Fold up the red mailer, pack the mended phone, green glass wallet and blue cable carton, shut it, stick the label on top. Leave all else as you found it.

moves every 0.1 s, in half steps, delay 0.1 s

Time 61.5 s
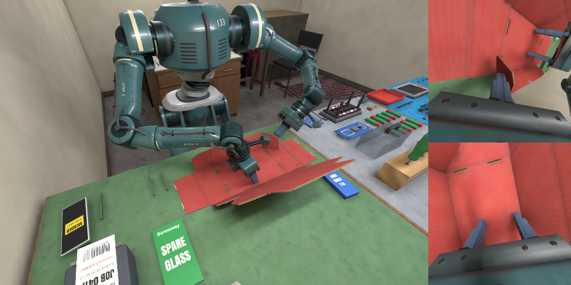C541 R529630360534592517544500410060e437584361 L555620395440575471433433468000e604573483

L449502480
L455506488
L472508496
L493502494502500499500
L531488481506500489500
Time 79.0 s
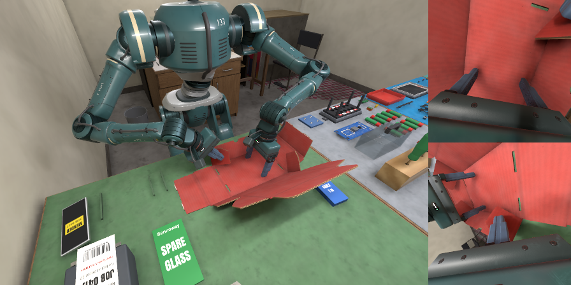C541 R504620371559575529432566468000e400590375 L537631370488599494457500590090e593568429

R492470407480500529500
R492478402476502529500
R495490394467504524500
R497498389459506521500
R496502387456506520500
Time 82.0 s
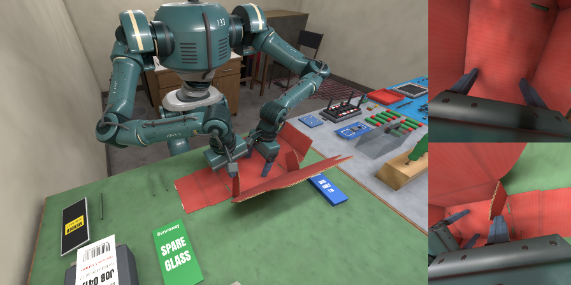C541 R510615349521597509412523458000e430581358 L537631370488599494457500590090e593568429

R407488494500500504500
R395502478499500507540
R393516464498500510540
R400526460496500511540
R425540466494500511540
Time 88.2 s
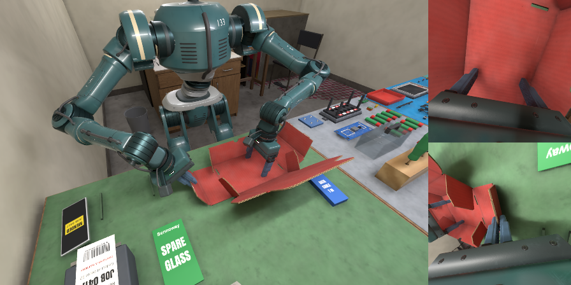C541 R482621344545587522422550462003e393580370 L537631370488599494457500590090e593568429

R504502500500500500500
R510492502497500508500
R519472507490500522500
R527458512486500531500
R534454513486498531500
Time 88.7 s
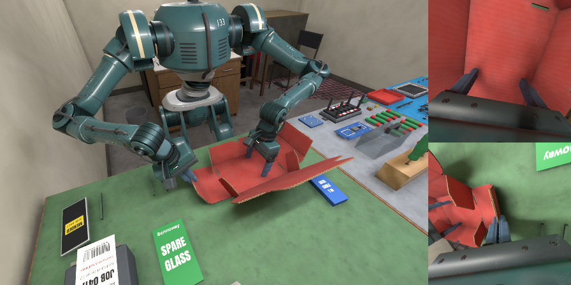C541 R483617344534593516416538460002e396578367 L537631370488599494457500590090e593568429

R541456516487498530500
R544460519487498528500
R549466521488498527500e584468457
R553472524489498525500e583450455
R556478525489500525500e585444461
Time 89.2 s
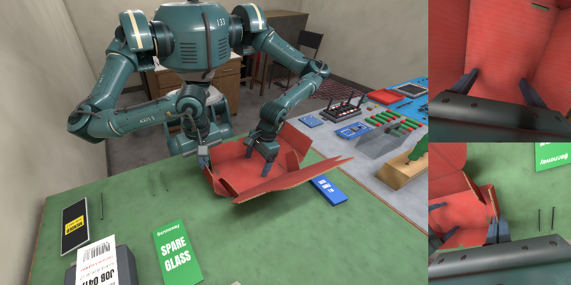C541 R492605348505600502410505457002e416573356 L537631370488599494457500590090e593568429

R556488525491500524500e588448471
R556494525490498522500e587448479
R553502524491498519500e583454488
R541506518493498514500e565468497
R522508510496500506500e533486500
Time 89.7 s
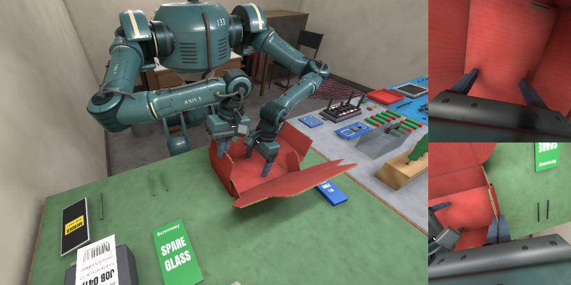C541 R505601355482598492411481458002e439558349 L537631370488599494457501590090e593568429

R494512496504500494500e478490495
R463516482510498480500e416486490
R444524473515500471500e381492495
R440534470516500468500e374506508
R451534474513500472540
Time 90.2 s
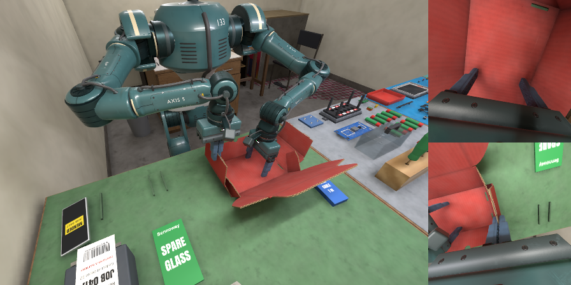C541 R498602351494600497410493457002e430554347 L537631370488599494457501590090e593568429

R466530483511500477540
R476516487509500485540
R484500490505500491536
R490480492503500497540
R490454492502500499538
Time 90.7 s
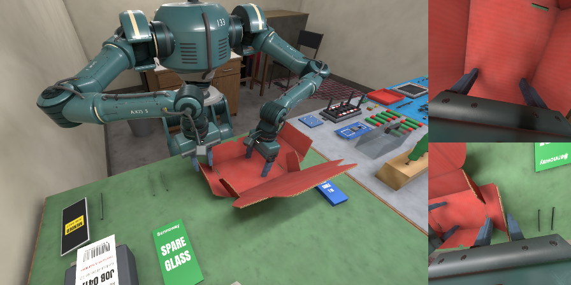C541 R490606348509600504410510457037e411556351 L537631370488599494457500590090e593568429

R475446483501500502500
R451464470498500505500
R431488459496500511500
R419504454495500513500
R431510459496500511500
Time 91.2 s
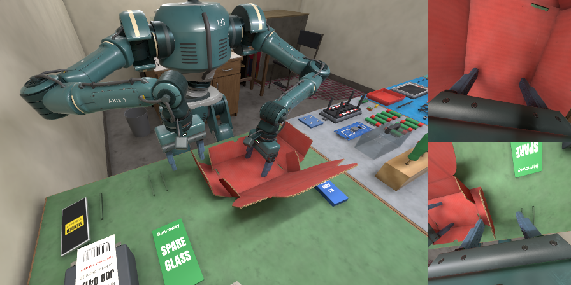C541 R478597341504600502410505457070e404551352 L537631370488599494457500590090e593568429

R458510475497500508500
R484506490
hold
hold
hold
R505512497 L505482502
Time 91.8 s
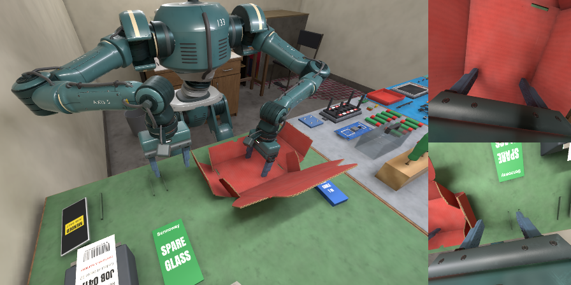C541 R470598337500600500410500457070e398550355 L537631370488599494457500590090e593568429

R506520499 L512438503501500502518
R507524501 L521404503498500501500
R506522504 L531404514499500498500
R506524504 L550422523502500495500
R506524504 L566440529504500494500
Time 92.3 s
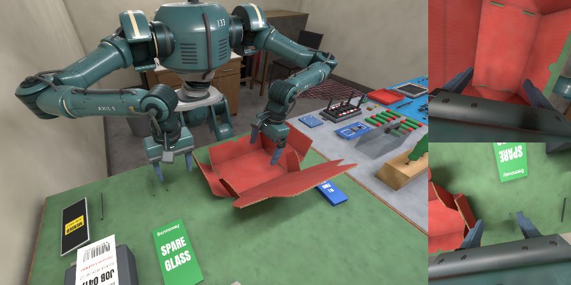C541 R472603337500600500410500457070e399552354 L542613373489599494457501590108e597561431

R506522504 L573464530502500495500e538464549
R505520502 L574486527500500496500e533476553
R504514500 L562512520498500496500
L545528512497500497500
R500502500 L525532506
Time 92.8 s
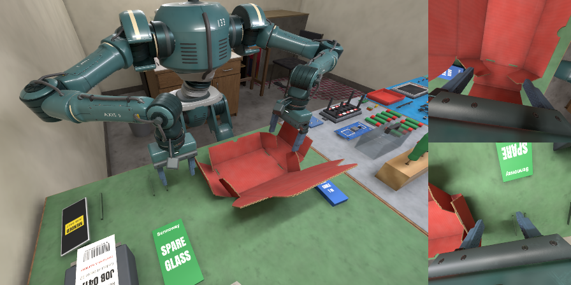C541 R473607338500600500410500457070e400554354 L560608379493600494457502590108e606555443

L510528502
L502518499
hold
hold
hold
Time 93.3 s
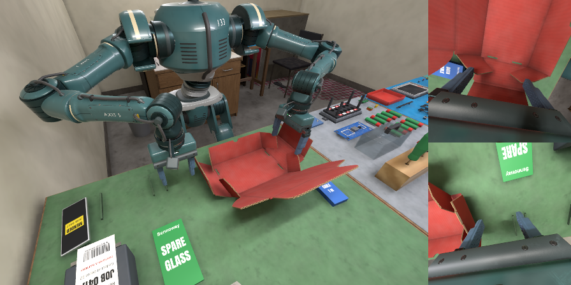C541 R473607338500600500410500457070e400554354 L562611380494600493457504590108e607556446

hold
R500500500 L496510502
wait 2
R500500500 L492512502
L489514501500500500487
L487518500
L487520500503500501479
L487520500
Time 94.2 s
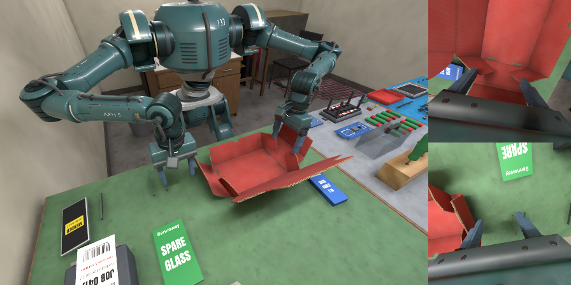C541 R473607338500600500410500457070e400554354 L561612379494600492456505590089e606556446

R504502498 L487520500503500501483
R515502504 L487522500
R527504512e522500490 L487522500503502503484
R534504515e525500488 L487524500
R536504516 L488524497505500502485
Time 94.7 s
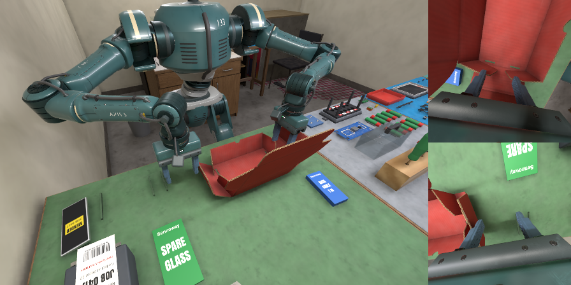C541 R476608340500600500410500457070e402554353 L558613379494600492457504590054e605557444

R536506516 L488526499505500502500
R535506515 L491526500505500502487
R534502515 L494530501506500504500
R534498515 L497526499505500502492
R533496514 L498524501
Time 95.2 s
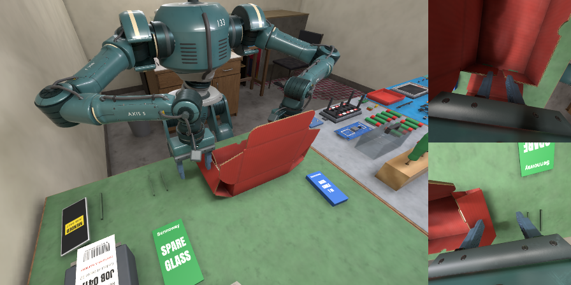C541 R485608345500600500410500457070e410556351 L556616379492600495456501590023e604559442

R530494513
R519496509
R510498502
hold
R502502499
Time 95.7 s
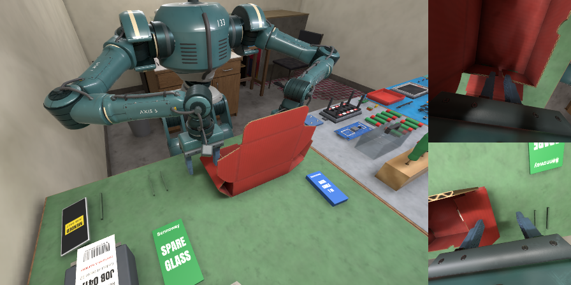C541 R490607347500600500410500457070e416556350 L556616379493600495456501590020e604559442

hold
hold
hold
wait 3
R512510501510500482500
R520514506518500463495
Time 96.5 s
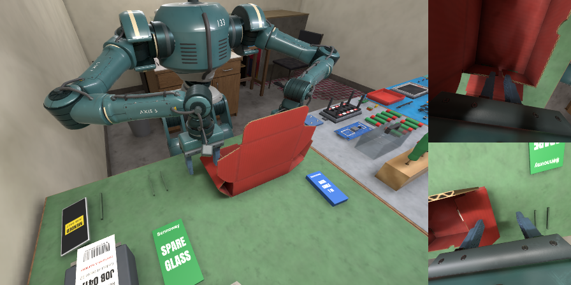C541 R490607347500600500410500457070e416556350 L556616379493600495456501590020e604559442

R521516508521500455500
R522514510521500455491
R528514509519500456500e454522525
R535512510517502457495
R545510512512502464500
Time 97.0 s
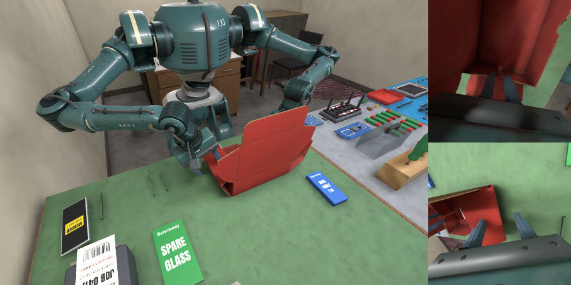C541 R496610350536592517417540460061e403563355 L556616379493600495456501590020e604559442

R553510515506504475497
R553512515495506494500
R543516513482508508500
R530520508469510519500
R519528502461514520500
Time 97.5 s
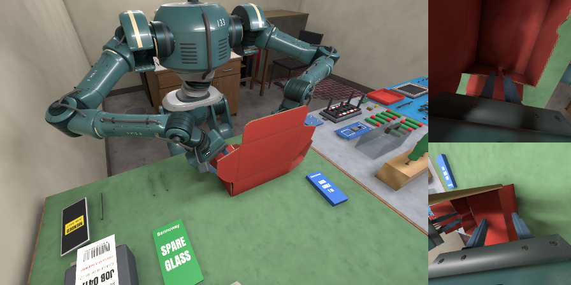C541 R508613354551585515423553463053e406568356 L556616379493600495456501590020e604559442

R510532498457514516500
R504534494455514512494
R498536492455512512500
R497534493455510512488
R496528491458506515500
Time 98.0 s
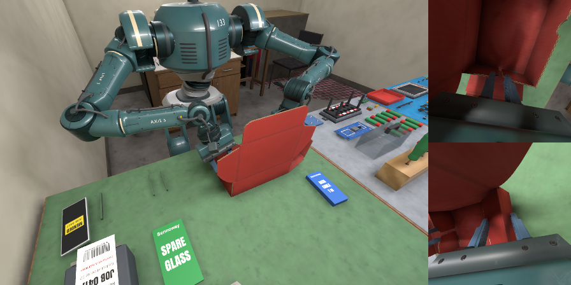C541 R510620353538589475413526458047e415571355 L556616379493600495456501590020e604559442

R497520493464504517490e539514499
R491512491475502518500e531502497
R490502492487500515485
R490502492496500511500
hold
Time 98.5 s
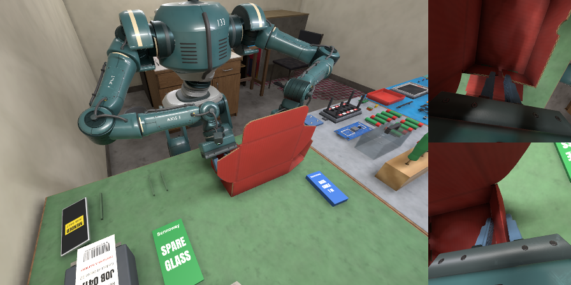C541 R508623352526583450410502457024e423574355 L556616379492600495456501590020e604559442

hold
R498500496501500502490
R497498495501500502490
R498494496500500500492
R498492496500500500493
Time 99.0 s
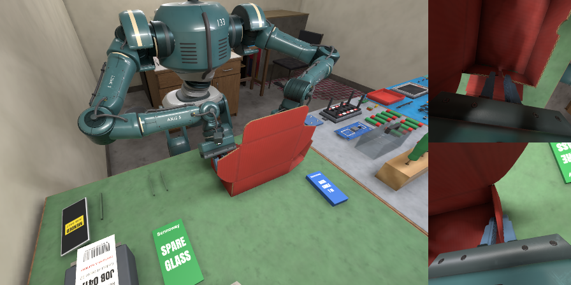C541 R507623351524583449410500457014e423573355 L556616379493600495456501590020e604559442

R498492496500500500494
R498494496500500500494
R498498496500500500495
hold
hold
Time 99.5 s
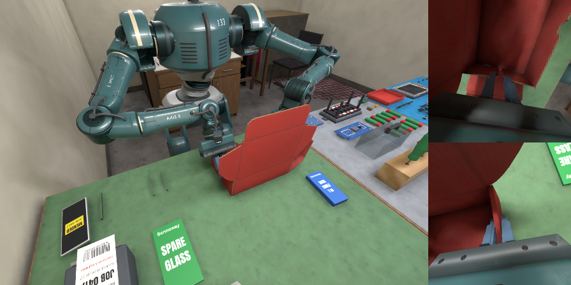C541 R507622351524583449410500457010e423573354 L556616379493600495456501590019e604559442

hold
hold
hold
hold
hold
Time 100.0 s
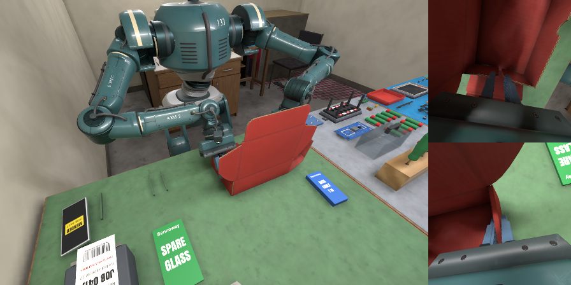C541 R507622351523583449410499457009e423573354 L556616379492600495456501590019e604559442

hold
hold
hold
R501500497501498497507
R501510497
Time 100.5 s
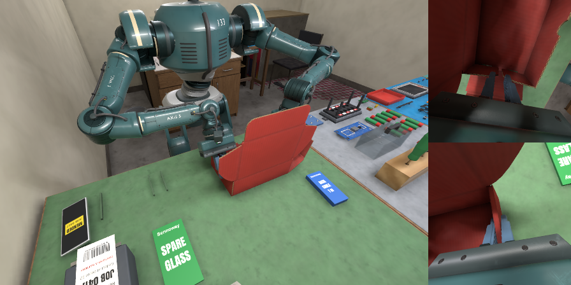C541 R507622351523583449410499457009e423573354 L556616379492600495456501590020e604559442

R501520497
R502528499502500499500
R502530499
R503538501
R503540501
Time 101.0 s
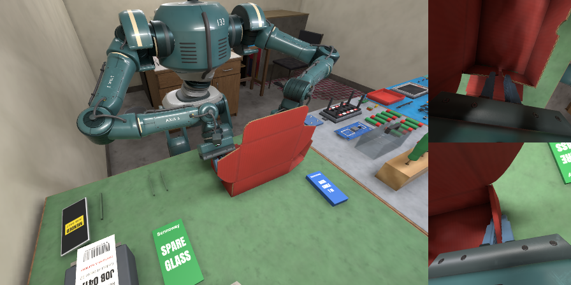C541 R507625351525582449410500457009e422574355 L556616379493600495457501590020e604559442

R501538502
R502538504
R502538504
hold
R503532501
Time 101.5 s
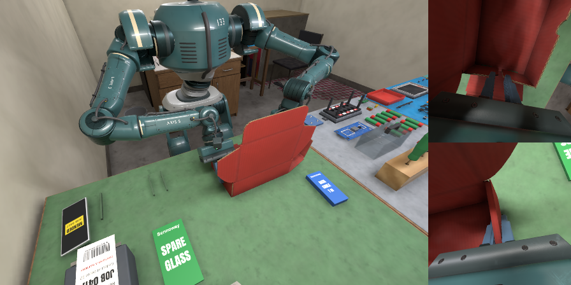C541 R506628351524583450410500457010e422575356 L556616379493600495456502590020e604559442

hold
R503530501499498498490 L503512501503498501510
R502528499 L503484507504488500500
R500524500 L503452512505474502500
R500522500 L502434514505466502500
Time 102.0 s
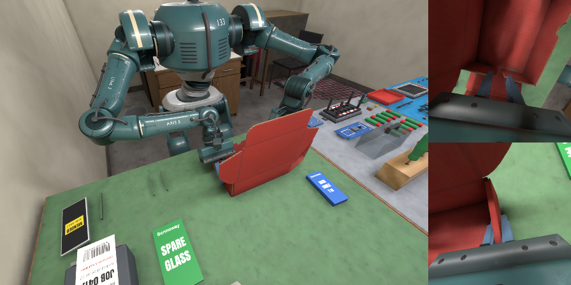C541 R506628351524583450410500457009e422576356 L556615379493600495454501589029e604559442

R497520499 L510426513503460501540
L529442520504448500500
L547460525507436501500
R497518499498498501500 L556474527507430501500e519478546
L561480527507424501500e519478551
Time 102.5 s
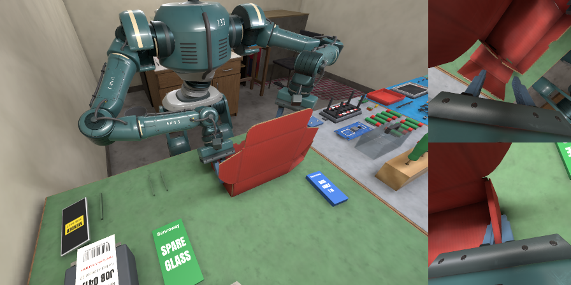C541 R506628351524583450410501457009e422576356 L563598386493600496417496556061e608553448

L564490523506422499500
L564498519507422497500
L565504516506422495500
L561508514506424495500
L554516512505434496500
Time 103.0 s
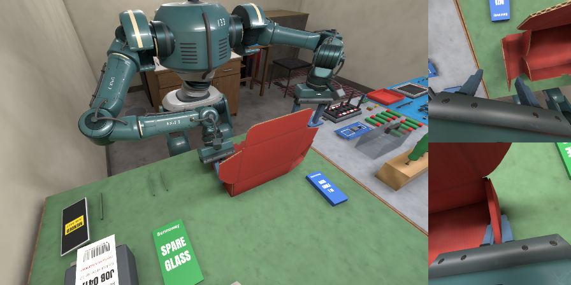C541 R506628351524583450410500457009e422576356 L580597392497600498401497488070e611549460

L546524510505446496500
L535538508503468497500
L520546506501488497500
L508536503500498500500
R497518499 L502518499
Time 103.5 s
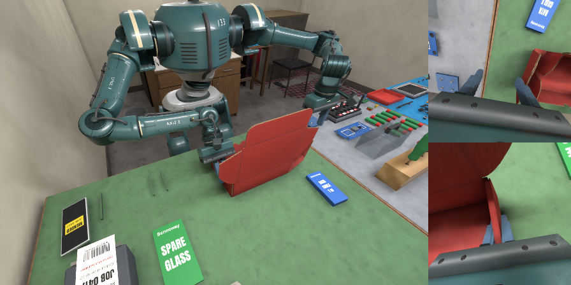C541 R506628351524583450410500457009e422576356 L589605395500600500410500457070e612551465

L501506497
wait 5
L499500498
hold
hold
hold
L482508495
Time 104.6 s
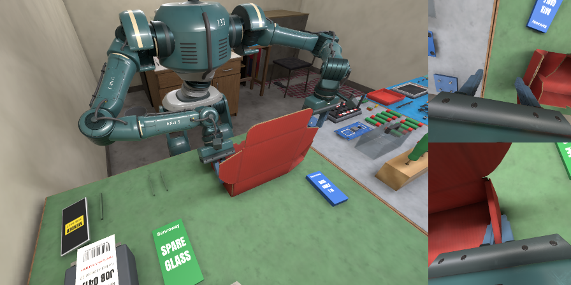C541 R506628351524583450410500457009e422576356 L589606395500600500410500457070e612551466

L466516487500498500500
L453518480e495506465
Re500500500 L449510475e491506458
L446502474
L446498474
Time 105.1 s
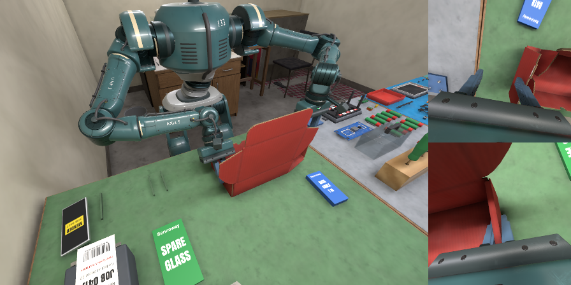C541 R506628351524583450410500457009e422575356 L580609391500600500410500456070e611553459

L454500477496500511500
L461502478490500522497
L471508480485500535500
L478512481480500542492
L480514481477500546500
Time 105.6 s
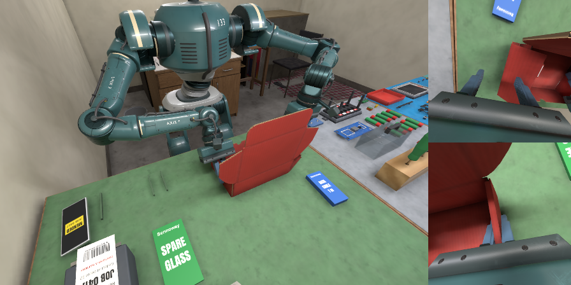C541 R506628351524583450410500457009e422575356 L569609385485599493411484457067e609556456

L477514478477500546495
L465512472477498541500
L456510467479496532495
L454512468487494510500
L458514471492492488500
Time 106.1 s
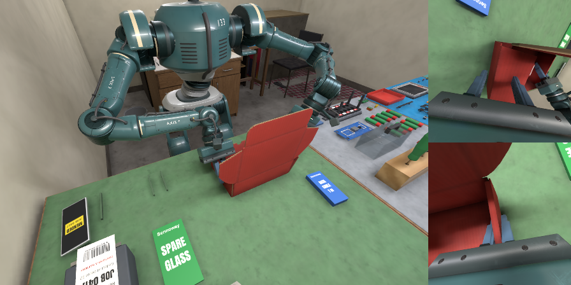C541 R506628351524583450410500457009e422575356 L561612379452583474425445464052e609562465

L466518478495490469500e493500461
L479524483494488459500
L492532488486486456500
L501536493480484456495
L505538496477486455500
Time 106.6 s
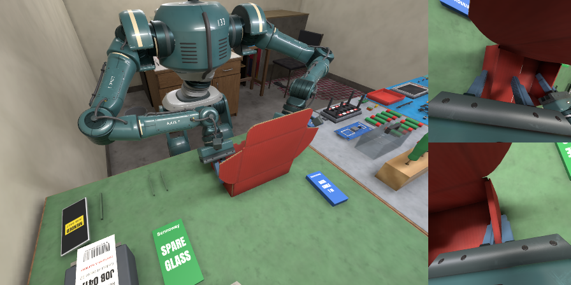C541 R506628351524583450410500457009e422575356 L554616374477590463417462460052e607564457

L509536496479490455488
L510532498484494457500
L510526498488496459490
L513512500497498469490
L514502502502500479484
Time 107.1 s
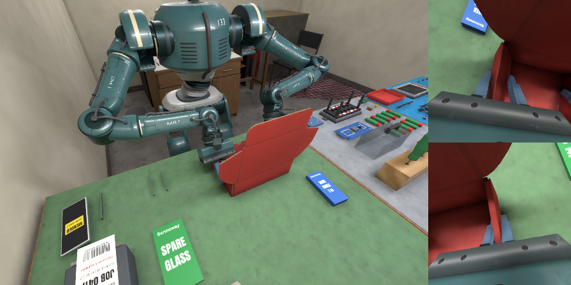C541 R506628351524583450410500457009e422575356 L556624374516584449410491456032e603571452

L514500502504500489500
L509500500502500495500
hold
L505500497502500499490
L506498499500500500490
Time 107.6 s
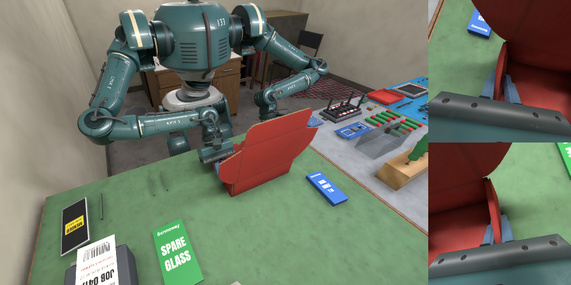C541 R506628351524583450410501457009e422575356 L557624375524583449410500456019e602572449

L505494497500500500492
L506492499500500500493
L506492499500500500494
L506496499500500500494
L505498497500500500495
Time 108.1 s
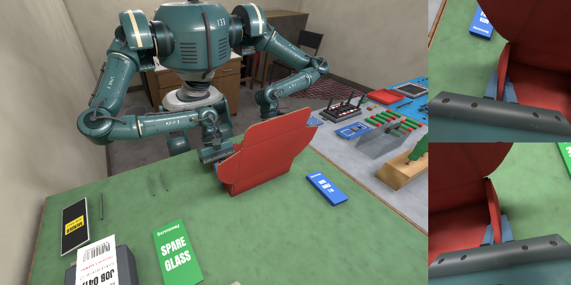C541 R506628351525583451410501457009e422575356 L558622375524583449410500456010e602571450

L504498498
L504498498500500500500
hold
hold
hold
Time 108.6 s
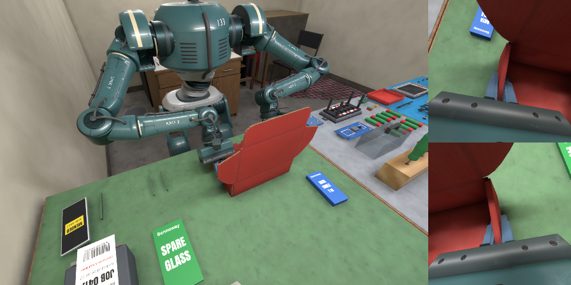C541 R506628351525583451410501457009e422575356 L558622375525583450410501456009e602571450

hold
hold
hold
hold
hold
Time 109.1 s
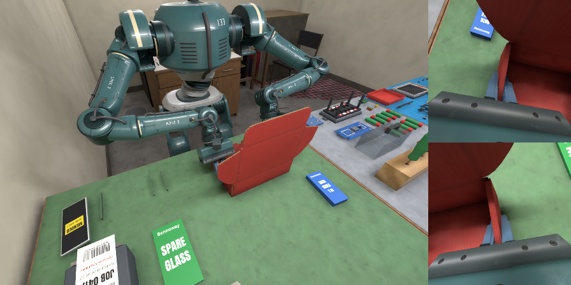C541 R506628351525583451410501457009e422575356 L558622375526583450410501456009e602571449

L501508497499500503507
L501520497
L501528497
L499532498e497506499
L499538498
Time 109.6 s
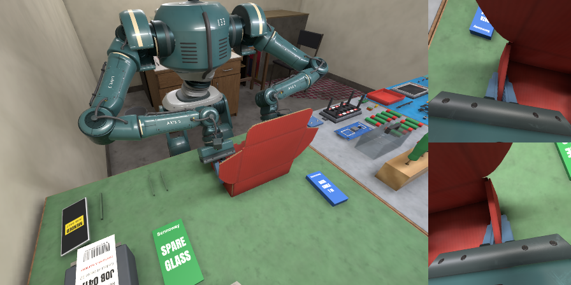C541 R506628351524583450410500457009e422575356 L558624375525582449410500456009e602572450

L497538499
L497538499
L497542499
hold
hold
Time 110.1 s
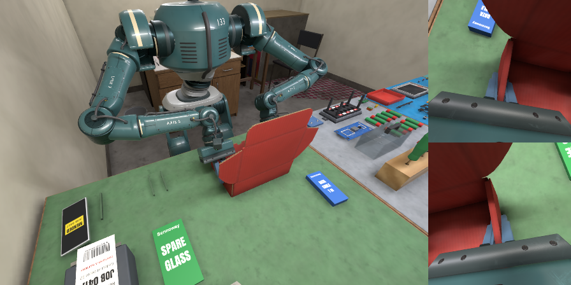C541 R506628351524583450410500457009e422575356 L559627375525583450410500456009e601573450

L499532498498500501507
hold
hold
L498532496
hold
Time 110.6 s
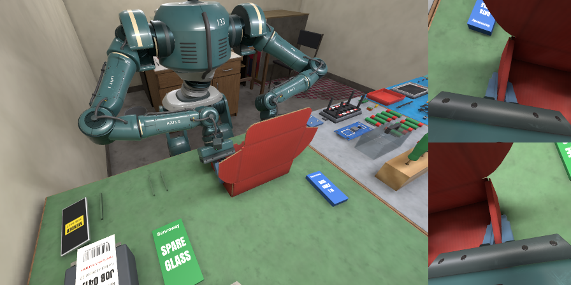C541 R506628351524583450410500457009e422575356 L558628375524583451410500456009e601573450

hold
R499504498497498499521 L499530498497500499492
R500488500500498500500 L500528500
R496464506502492499500 L501526502
R493440514506484499500 L502524504
R485424520511474499500
R479420521513464499522e442442489 L502524504
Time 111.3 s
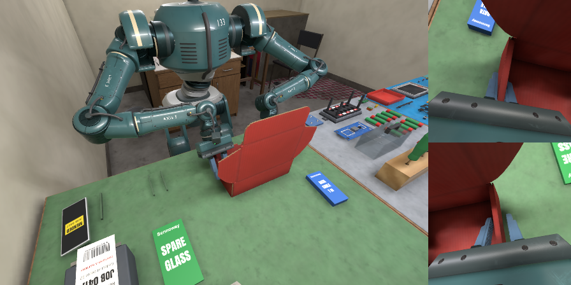C541 R505621352527584453412501452030e420572354 L558628375524583451410500456009e602573450

R472436502510452493500e410436502
R469454481505440487500
R467470467501436484500
R466476460501436482500e401446539
R468482460499440483500e426450534
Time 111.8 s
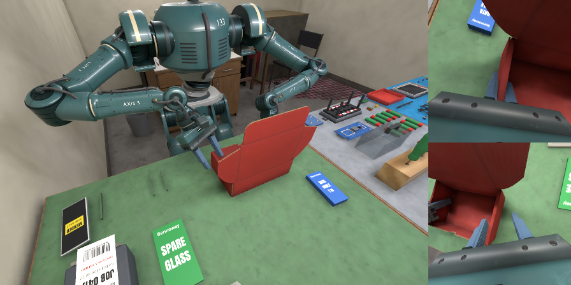C541 R498605351549584476443511419052e397557357 L559628375524583450410500456009e602573450

R472482462499444483500e447466529
R472484464499446483500e464484523
R477484460498446481500e483506515
R483484457496446482500e500524504
R495486452496448478500e521538493
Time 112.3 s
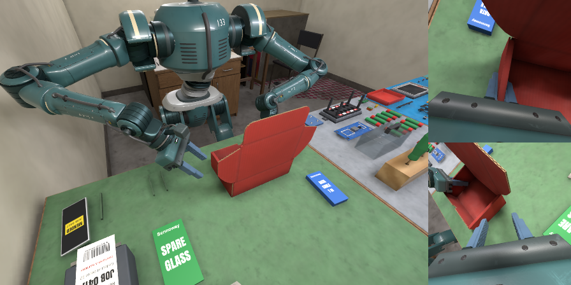C541 R490600341566575506492515402052e384550363 L559628375524583450410500456009e602573450

R514488439493450470500
R535490427492454464500
R551494419492462464500
R566498437492472468500
R576504474495484480500
